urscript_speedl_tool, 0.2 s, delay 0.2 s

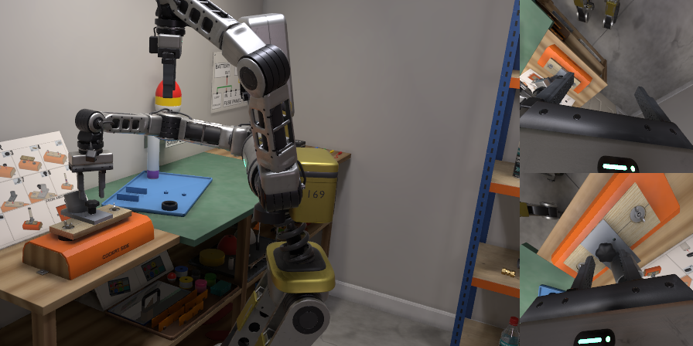R -437 525 1497, 1 100 0, -87 0 -50, 44. L -192 182 1270, 0 100 0, 10 0 -100, 110. Base. Camera 696, 2 28 96, 100 -7 0

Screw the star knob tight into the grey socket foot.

speedl(in_tool([0.000, 0.000, 0.011, 0.00, 0.00, -2.15]), a=5) # right
rq_move(153) # right
speedl(in_tool([0.000, 0.000, 0.000, 0.00, 0.00, 0.00]), a=5) # left
rq_move(0) # left
set_base([0.000, 0.000, 0.00])
